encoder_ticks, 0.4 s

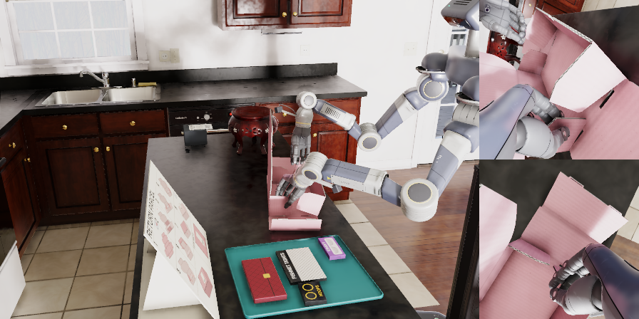R joints 11 47 -18 73 28 -110 104, 575 -127 105, 8 77 -63, 7 -64 -77, 0, tips 15 44 124, 21 54 126, 4 50 125, -13 51 122, -27 53 109. L joints 39 56 -72 71 80 -57 -84, 605 121 47, 47 -2 -88, 2 100 -1, 0, tips 19 -44 122, 21 -56 125, 5 -54 125, -13 -52 122, -27 -53 108. Torso joints 675. Base. Camera 615 1472 750, 10 -92 -37, -99 -10 -2
2177,2586,1840,2883,2369,800,3236,0,15,44,124,21,54,126,4,50,125,-13,51,122,-27,53,109,2493,2680,1232,2857,2962,1400,1096,0,19,-44,122,21,-56,125,5,-54,125,-13,-52,122,-27,-53,108,675,0,0,2048

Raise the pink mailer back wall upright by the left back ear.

2173,2588,1837,2841,2362,837,3219,0,15,47,123,21,52,125,4,49,125,-13,51,122,-27,53,109,2490,2680,1232,2848,2961,1402,1093,0,20,-71,108,20,-35,115,5,-46,121,-12,-50,121,-27,-53,108,674,0,0,2048
